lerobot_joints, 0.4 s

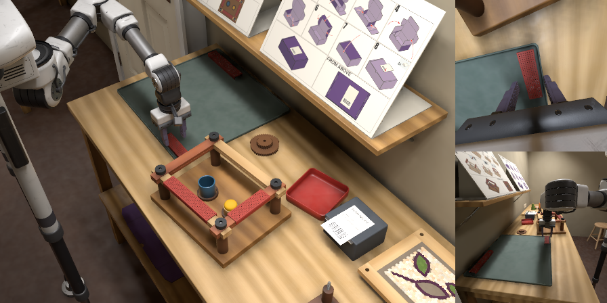R joints -45 99 101 135 91 75 0, 555 -124 854, 0 0 -100, -100 -1 0, 51. Torso joints 638. Base. Camera 49 -1279 2018, 37 61 -70, 83 -55 -4
{"j1.pos": -44.5, "j2.pos": 99.1, "j3.pos": 101.3, "j4.pos": 134.9, "j5.pos": 91.2, "j6.pos": 75.3, "j7.pos": -0.4, "grip.pos": 46, "t1.pos": 637.6, "forward.pos": 0.0, "left.pos": 0.0, "turn_left.pos": 0.0}

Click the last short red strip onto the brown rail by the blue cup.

{"j1.pos": -43.6, "j2.pos": 97.1, "j3.pos": 105.7, "j4.pos": 134.1, "j5.pos": 95.6, "j6.pos": 73.6, "j7.pos": -1.1, "grip.pos": 46, "t1.pos": 637.7, "forward.pos": -0.2, "left.pos": 0.0, "turn_left.pos": 0.0}
